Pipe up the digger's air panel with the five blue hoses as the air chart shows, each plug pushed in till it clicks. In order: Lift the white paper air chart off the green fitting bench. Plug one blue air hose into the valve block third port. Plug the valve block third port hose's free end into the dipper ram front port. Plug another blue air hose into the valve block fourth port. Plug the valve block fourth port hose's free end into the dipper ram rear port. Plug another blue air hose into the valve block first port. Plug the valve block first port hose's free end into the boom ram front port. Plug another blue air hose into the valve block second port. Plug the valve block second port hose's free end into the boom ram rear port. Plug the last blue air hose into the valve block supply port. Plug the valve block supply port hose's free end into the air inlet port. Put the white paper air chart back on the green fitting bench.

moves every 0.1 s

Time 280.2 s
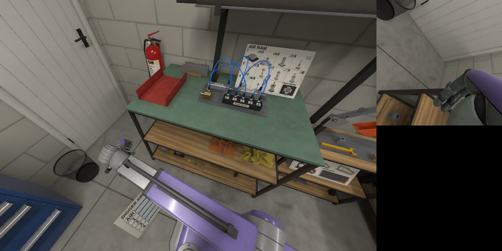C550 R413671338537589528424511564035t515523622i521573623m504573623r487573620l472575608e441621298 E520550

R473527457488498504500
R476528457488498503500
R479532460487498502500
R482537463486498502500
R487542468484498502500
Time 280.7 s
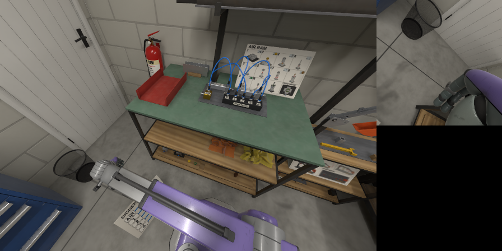C550 R401690316533594508421522557035t515523622i521573623m504573623r487573620l472575608e432631289 E520550

R490545471483497502500
R493543475484498502500
R495540477485499502500
R497528484488499501500
R498517490492499501500
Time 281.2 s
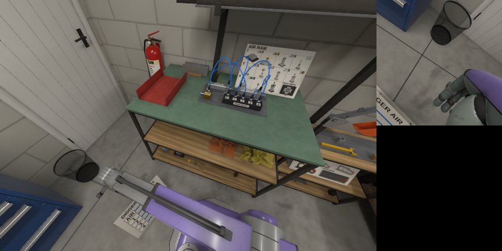C550 R397710303531594485419534548035t515523622i521573623m504573623r487573620l472575608e429647290 E520550

R499509495
hold
hold
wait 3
R501500501
hold
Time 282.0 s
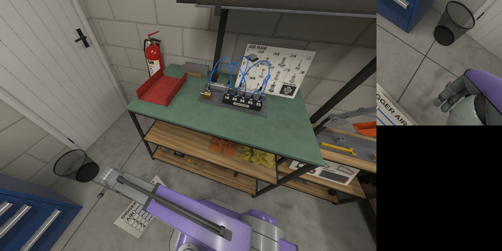C550 R397712302530594484419535547035t515523622i521573623m504573623r487573620l472575608e429649291 E520550

hold
hold
R501501500
R501504500e500506501
R500509500e499511501
R500514500e499516501
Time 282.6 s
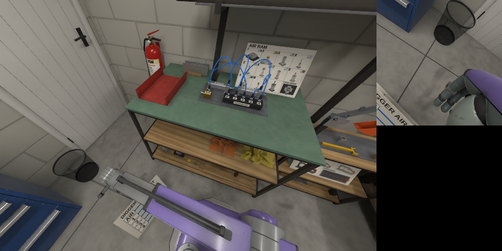C549 R396710306530594484419535547035t515523622i521573623m504573623r487573620l472575608e427648295 E520550

R501518500e499519501
R501522500e500524501
R501525500e499526501
R500527500e499528501
R500526500e499527501
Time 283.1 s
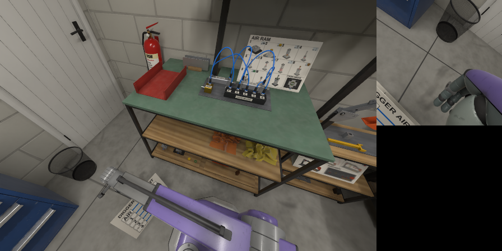C550 R403712302531594484418535546035t515523622i521573623m504573623r487573620l472575608e434649291 E520550

R501520500e500522501
R501520500e500522501
R500521500e499523501
R500522500e499524501
R501521500e500523501
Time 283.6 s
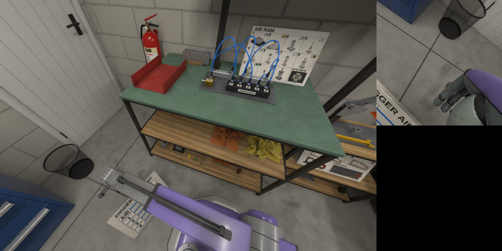C550 R394715304530594483419535547035t515523622i521573623m504573623r487573620l472575608e426652292 E520550

R501521500e500523501
R500522500e499523502
R500522500e499523501
R501518500e500519501
R501514500e500516501
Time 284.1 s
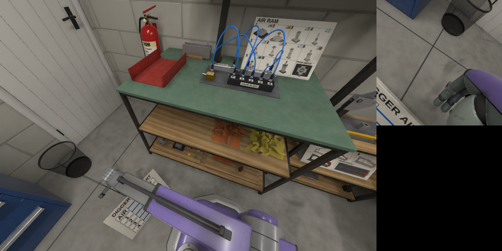C550 R393716301531594484418535546035t515523622i521573623m504573623r487573620l472575608e425653290 E520550

R500517500e499519501
R500520500e499522501
R500521500e499523501
R500521500e500523501
R501520500e500521501
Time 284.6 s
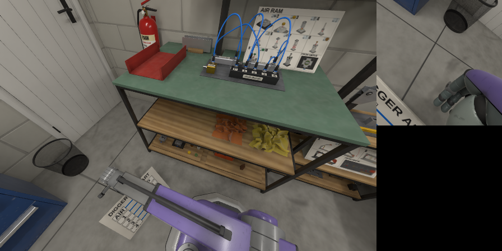C550 R399713302531594484418535546035t515523622i521573623m504573623r487573620l472575608e430650291 E520550

R501516500e500518501
R500517500e500519502
R500518500e499520501
R500517500e499519500
R501511500e500513501
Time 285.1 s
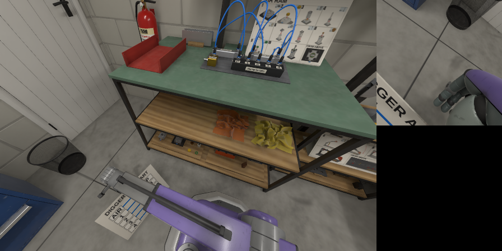C550 R398710302531594484418535546035t515523622i521573623m504573623r487573620l472575608e430648291 E520550

R501506500
hold
hold
hold
hold
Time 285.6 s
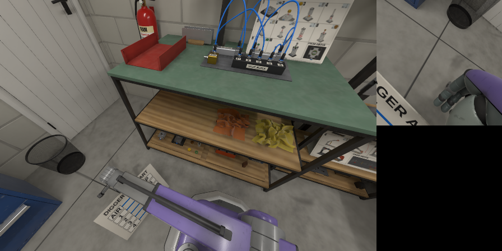C550 R399709305531594484419535547035t515523622i521573623m504573623r487573620l472575608e431647294 E520550

R501503499t500502500m500497500r500497500l500498500
R502507498t500504500i500497500m500495500r500494500l500496500
R504513497t500504500m500495500l500495500
R505518496499501501500t500504500i500497500
R505520496i500497500
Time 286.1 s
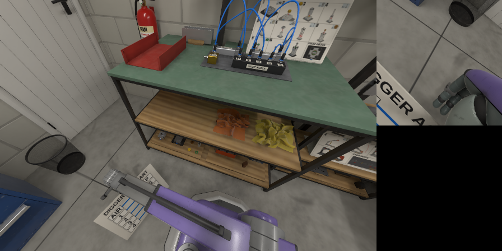C550 R401716304530594483419535547026t516528622i521569623m504568623r487568620l472570608e432652293 E520550

R506521495t500499500i500501500
R505520495t500506498i500498499m500497499
R505519495t499500500i500501500m500499500
R504514497t499500500i500502500
R503509498t501506498i500498500m500498499
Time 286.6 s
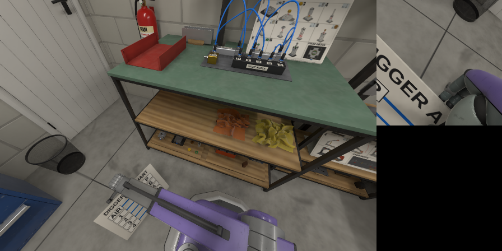C550 R403726301530594482419535547024t515529621i521570623m504566623r487567620l472569608e435661291 E520550

R502503499t502516495i500492499m500496499
Rt502518493i500490498m500495498
R500499500t501511496m500496499r500497500l500497500
Rt499486504i500504501m500504501r500500499l501500500
Rt498479507r500501500
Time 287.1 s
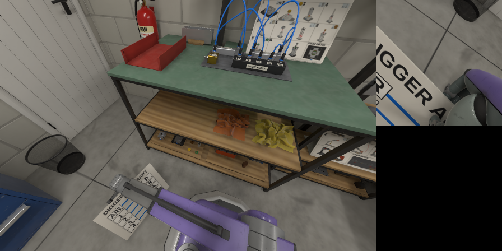C550 R403727301530594483419534547013t516535620i521563622m504564622r487566619l473568608e435662290 E520550

Rt498480506l500501500
Rt500496502i500503501m500497501r500496500l500496500
Rt500504499i500499500r500495500l500495500
Ri500497500m500495500r500495500l500495500
Rt500504499i500496500m500494500r500495500l500495500
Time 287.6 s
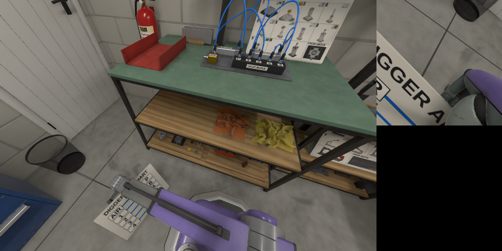C550 R403727301530594483419534547020t515528622i521565623m504561623r487562619l473564608e435662290 E520550

Rt500501500i500497500m500494500r500495500l500495500
Ri500496500m500495500r500495500l500495500
Ri500496499m500494500r500495500l500495500
Rm500495500r500495500l500494499
Ri500498500r500495500
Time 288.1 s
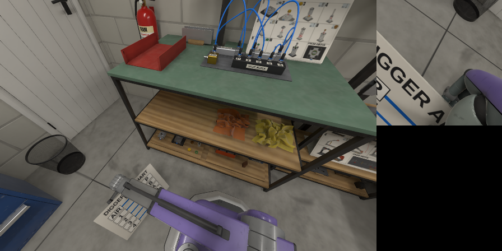C550 R403727301530594483419534547012t515529622i521559622m504552623r487554620l472555607e435662290 E520550

Ri500500501
hold
Ri500498500
Ri500495499
hold
Ri500495499
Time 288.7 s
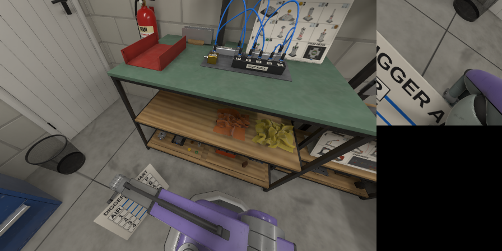C550 R403727301530594483419534547009t515529622i521555621m504552623r487552619l472553607e435662290 E520550

Rt501508498i500499499m500498499
Rt502520494i499494498m500495498
Rt504531487i499487495m501491496r500496500l500497500
Rt505533482i499482492m501488494l500496499
Rm501488493
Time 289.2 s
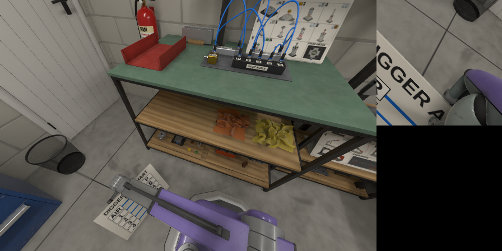C550 R403727301530594483419535547000t516539620i521552620m506550623r487550620l472550606e435662290 E520550

Rt504532482i499481491m500486493r502493497
Rr502492497l501499500
hold
R501499500r501494497
R503498499
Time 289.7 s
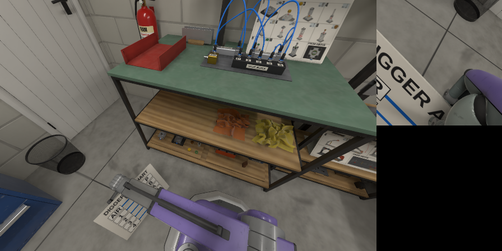C550 R404727301530594482419535547000t516539621i520552620m504550623r487549620l473550606e435662291 E520550

R505496497
R507494494
R509490492
R512485491
R514480490
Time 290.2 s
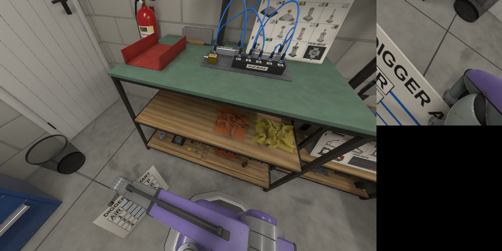C550 R408722297529594483419534547000t516539621i520552620m504549623r488547619l473549606e440658287 E520550

R515475489
R514468490t504532481r500498499l500499500
R511460492r500501500
R508454494
R506448496
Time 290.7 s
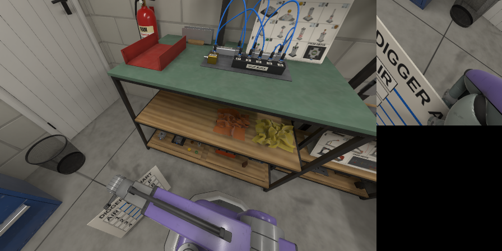C550 R415702293529594483419534547000t517539621i520552620m504549623r488546618l473549606e447642282 E520550

R504443497t503532481r501498499
R502438498
R501436500
R501435501
R500435501
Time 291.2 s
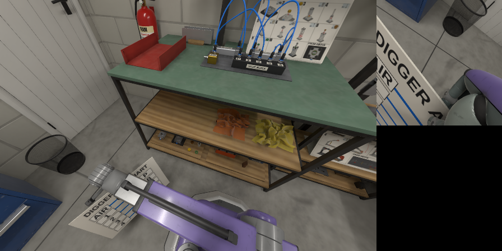C550 R415668292529594483419534547000t517539621i520552620m504549623r489545618l473549606e449615281 E520550

R500435501
R500434501
R500435500
R500434500
R500433501
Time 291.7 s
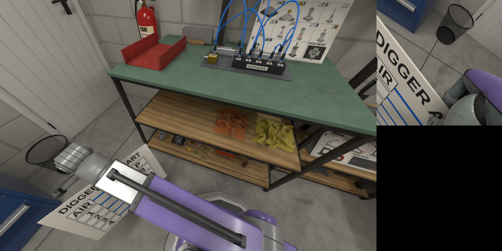C550 R416633292529594483419534547000t517539621i520552620m504549623r489545618l473549606e448586282 E520550

R500437501t502532481m501487492r499500500
R501442501
R500450501
R500458501
R500469500
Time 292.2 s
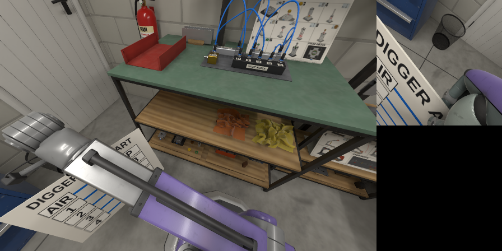C550 R416606292529594483419534547000t517539621i520552620m505549623r488546618l473549606e447562283 E520550

R501479500
R501488500
hold
hold
Rt501532481r501499499
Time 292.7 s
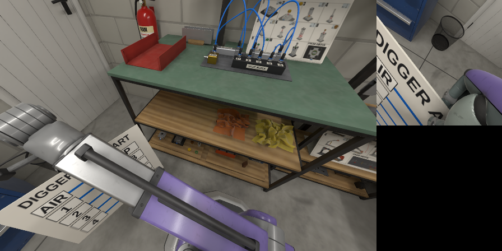C550 R416602292530594483419534547000t516539621i520552620m505549623r488546618l473549606e446557283 E520550

hold
R501497500
R501495500
R500492500e499493502
R500488500e498489501
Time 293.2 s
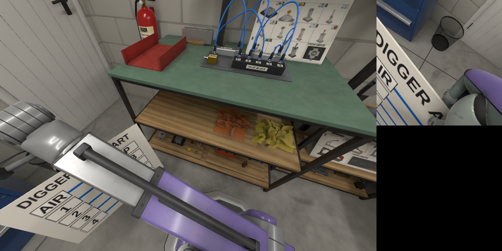C550 R416600292530594482419534547000t516539621i520552620m505549623r488546618l473549606e446556283 E520550

R501485500m501486492r500500501e499486501
R501482500e500483502
R501478501e498479501
R501474501t501532481i499482491r500498499e498476501
R501471500e498473501
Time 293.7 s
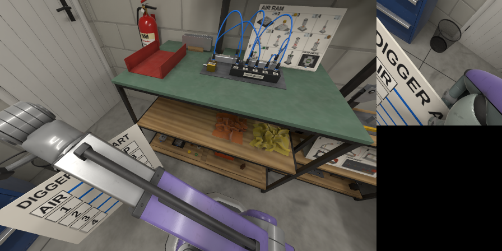C550 R415596292530594483419534547000t516539621i521552620m504549623r488546619l473549606e445553283 E520550

R501471500e498473501
R501473500i498483492e498475501
R501475500e498476501
R500477500e498478501
R500476500e498477501
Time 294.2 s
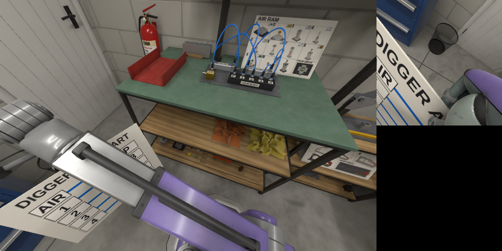C550 R412599292530594483419534547000t516539621i521553620m504549623r488546618l473549606e443555282 E520550

R501475500e499476501
R501475500e500476502
R501477500e498478501
R501477500e499478501
R501477500e499478501
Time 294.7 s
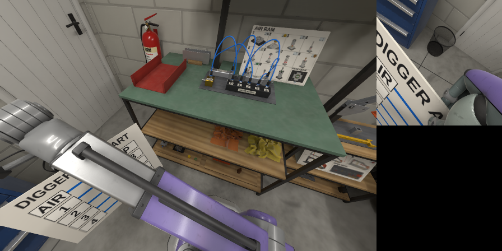C550 R411601291530594482419534547000t516539621i521553620m504549623r488546618l473549606e441558281 E520550

R501475501e498477501
R501477500e498479501
R501479500e499480501
R501478500e499479501
R501476500t500531481i499482492r501498499e498477501
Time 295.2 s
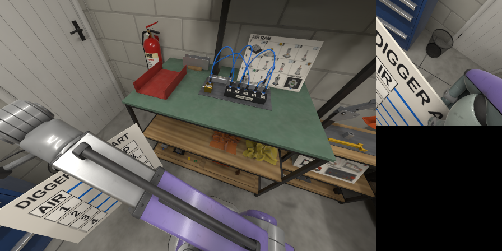C550 R419599290530594483418534546000t516539621i521553620m504549623r488546618l473549606e450555280 E520550

R501475500e498476501
R501476500e498478501
R501477501e498478501
R501475501e498476501
R501476500e498477501
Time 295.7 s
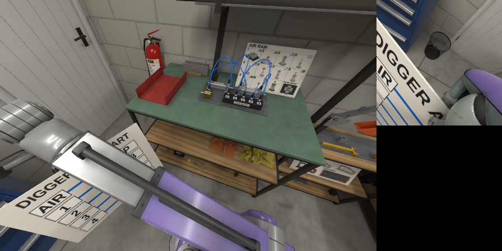C549 R412598293530594482419534547000t516539621i520553620m504549623r489546618l473549606e443555284 E520550

R501476500e498478501
R501477500e498478501
R501476500e498477501
R501475500e498477501
R501477500e498478501
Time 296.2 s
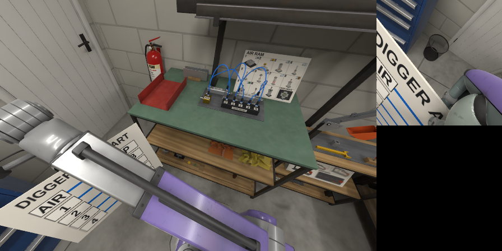C550 R414604292530594483419534547000t516539621i520553620m504549623r489546618l473549606e445561283 E520550

R501477500e498478501
R501478500e499479501
R501480500e499481501
R501484500e498484501
R501487501e499487501
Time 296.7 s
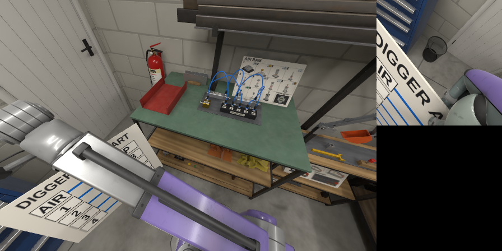C550 R413604290530594483418534546000t516539621i520553620m504549623r489546618l473549606e444559281 E520550

R501491501
hold
hold
hold
hold
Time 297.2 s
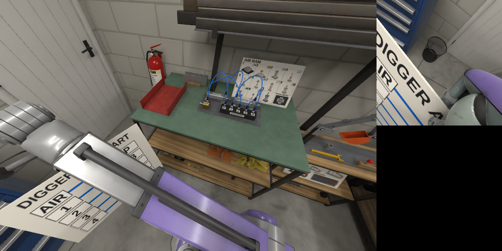C550 R412601290530594483419534547000t516539621i520553620m504549623r489546618l473549606e442556280 E520550

R504496504500501500500
R507494509499502500500
R511491517499503500500
R516489525500505500500
R522485533500507500500
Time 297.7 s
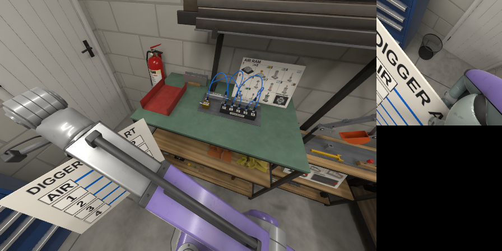C550 R417598299528594480422535552000t516539621i520553620m504549623r489546618l473549606e446554286 E520550

R528482540500509500500t500531482m502485491
R534481546500510500500
R538482548500511500500
R541484548500511500500
R544487548501511499500
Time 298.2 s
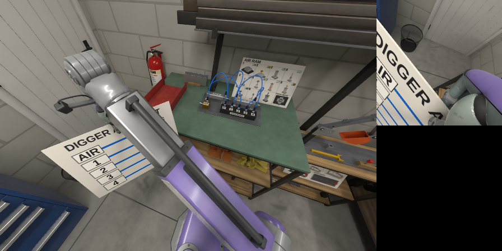C550 R436589323523594474433534566000t516539621i520553620m504549623r489546618l473549606e461547305 E520550

R546491546501511499500
R548494544500512500500
R551496542500512500500
R553497540500512499500
R555498537500512499500
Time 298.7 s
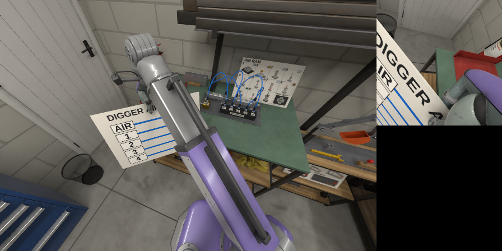C550 R462587346516594469449535579000t516539621i520553620m504549623r489546618l473549606e482545323 E520550

R558499535501513499500
R559499531501513499500
R559498528501512500500
R561498526500512500500
R562499522500512499500
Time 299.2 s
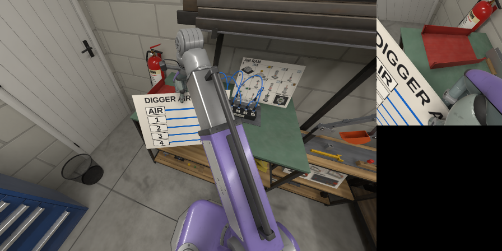C550 R494587361507594466469534589000t516539621i520553620m504549623r489546618l473549606e508545335 E520550

R560500519501512499500
R559501517501511499500i499483492r500499500
R557504515500511500500
R554506513500510500500
R551508512500510499500t499531482i498485494r500498499
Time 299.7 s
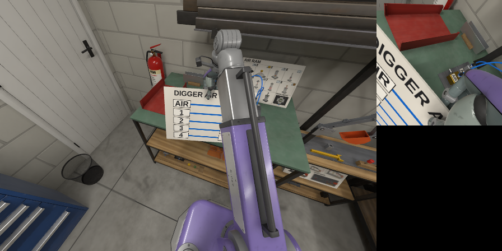C550 R524590370500594466487534593000t516539621i522552620m504549623r488547619l473549606e532547340 E520550

R548510511500509499500
R547511509501509499500
R546510507501509499500i500483492
R543510505500508499500
R539509504500507500500
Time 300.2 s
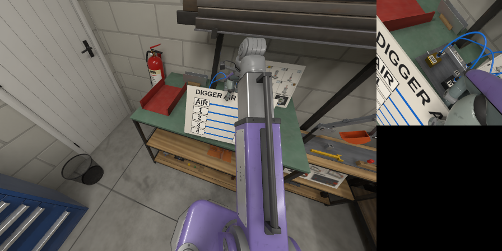C550 R548596374494594466502534594000t515539621i519553620m504549623r488546618l473549606e551552343 E520550

R533507502501506500500
R526505501501505499500
R517503500500503499500
R510501500
R505499499
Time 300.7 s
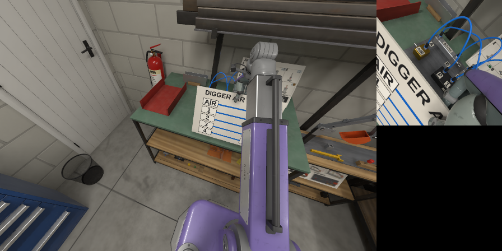C550 R558599375492594467508534594000t515539621i519553620m504549623r488546618l473549606e560555344 E520550

hold
hold
hold
R501499499500501500500
hold
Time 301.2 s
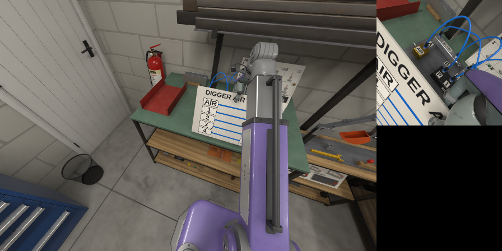C550 R558599375492594467509534594000t515539621i519553620m504549623r488546618l473549606e561555343 E520550

R501501499
R500503499
R500504498
R501503498
R501504498
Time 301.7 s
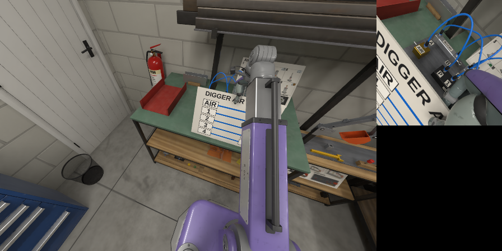C550 R558601375492594467509533594000t515539621i519553620m504549623r488546618l473549606e560557343 E520550

R501498499
hold
hold
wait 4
R501499500
R502500502
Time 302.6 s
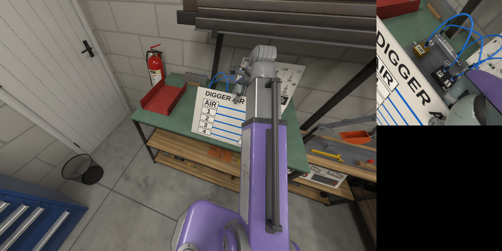C550 R558601375492594467509534594000t515539621i519553620m504549623r488546618l473549606e560557343 E520550

R503501505
R504501507
R505502510
R505504512501499500500
R505504512
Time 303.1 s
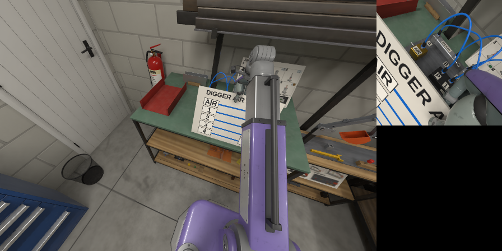C550 R560603380493594467508533594000t515539621i519553620m504549623r488546618l473549606e562558348 E520550

R505504511
R505504510
R504503508
R503503505
R502501503
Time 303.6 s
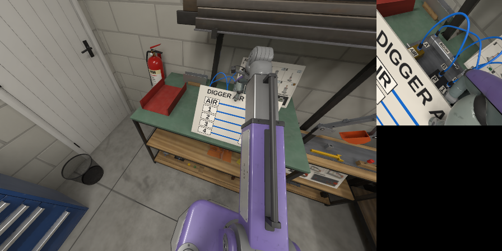C550 R562606385493594467508533594000t515540621i519553620m504549623r488546619l473549606e564560353 E520550

Rt499531482i500481491m502485490
R501499499
hold
Ri499483493
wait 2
R501499498
R501499497
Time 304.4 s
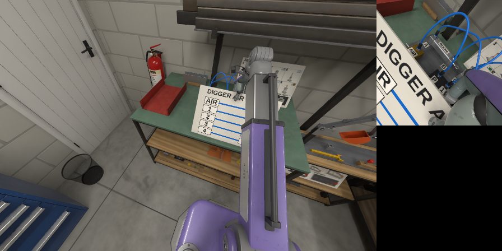C550 R562606386492594467508533594000t515540621i520553621m504549623r488546619l473549606e564560353 E520550

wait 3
Rt499516493i500491497m501492496r500499500
Rt500499500i500499500m500501500r500499500
Ri500501500r500501500l500501500
Rr500502500
Rt499500499i500501500m500501499r500503500l500502500
